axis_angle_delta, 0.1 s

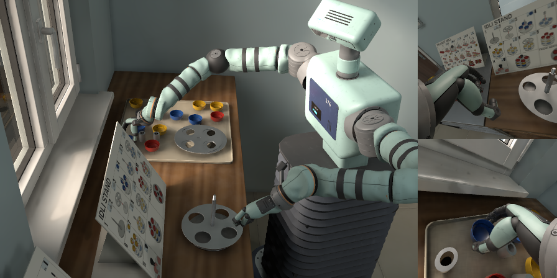R 692 -355 30, 28 13 -95, 42 -91 0, 56, tips 13 5 104, 18 73 105, 3 74 105. L 468 312 203, 11 -35 -93, -97 -24 -2, 27, tips 14 -12 90, 13 -66 91, 5 -36 62. Base. Camera 841 1094 1070, -25 -77 -58, -96 28 5

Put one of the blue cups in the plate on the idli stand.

right position: 0.0 0.0 0.0; gripper: 3.7; thumb: 0.0 0.7 0.0; index: 0.0 -0.3 0.0; middle: 0.0 -0.3 0.0
left position: 0.0 0.0 0.0; gripper: 2.7; thumb: 0.0 0.0 0.0; index: 0.0 0.0 0.0; middle: 0.0 0.0 0.0
base: 0.0 0.0 0.0
